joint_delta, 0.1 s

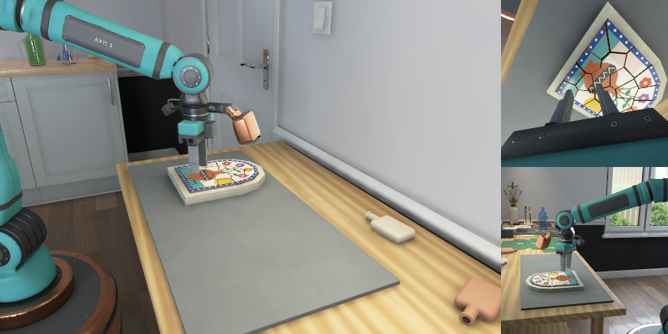R joints 49 -5 116 0 69 15, 407 -397 856, 0 0 -100, 90 44 0, 42. Camera -158 -1074 1204, 69 62 -38, 67 -75 0

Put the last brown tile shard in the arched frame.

R502493451500556498540
